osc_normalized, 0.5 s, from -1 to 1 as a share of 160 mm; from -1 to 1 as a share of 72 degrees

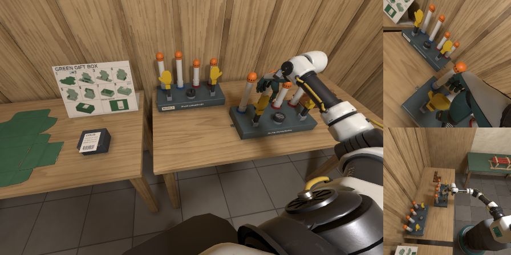R 469 -597 265, 0 0 -100, 100 -5 0, 63, tips 15 8 125, 21 88 126, 4 83 126, -12 84 122, -29 86 110. Base. Head -25 48. Camera 64 -40 721, 60 -28 -75, -42 -91 0

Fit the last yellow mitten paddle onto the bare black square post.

[-0.001, 0.003, 0.273, 0.000, 0.000, 0.000, -0.46, 0.000, 0.000, 0.000, 0.000, 0.000, 0.000, 0.000, 0.015, 0.001, 0.000, 0.000, 0.000, 0.006, 0.003, -0.001, 0.000, 0.000, 0.000, 0.000, 0.000]
